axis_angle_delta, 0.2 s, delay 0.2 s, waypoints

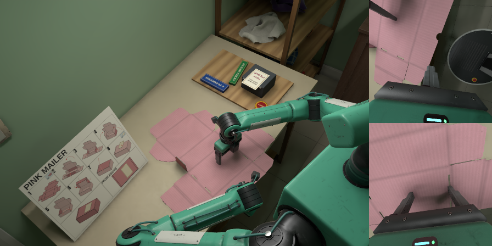R 503 -51 15, -2 0 -100, 1 -100 0, 90. L 320 94 49, 31 -11 -94, -94 -19 -29, 0. Base. Camera 0 525 1253, 49 -36 -80, -65 -75 -6

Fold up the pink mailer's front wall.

right position: 0.0 0.0 -1.0; rotation: 0.69 0.60 0.41 0.8; gripper: 9.0
left position: -1.0 -0.2 -2.6; rotation: 0.07 -0.52 -0.85 8.0
base: 0.0 0.0 0.0
